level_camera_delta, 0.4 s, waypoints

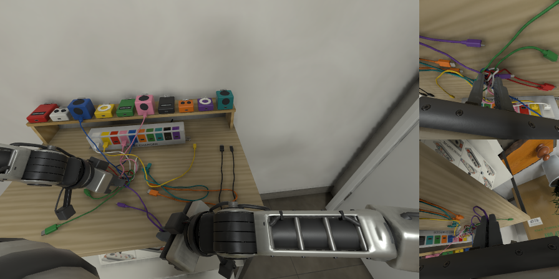R -102 433 164, -67 70 25, -36 0 -93, 2. L -274 455 321, 19 86 47, -92 -1 40, 19. Base. Head 25 42. Camera 506, 0 67 74, 100 0 0

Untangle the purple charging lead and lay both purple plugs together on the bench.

R500500500500500500498 L488477504483547515500 B500500500
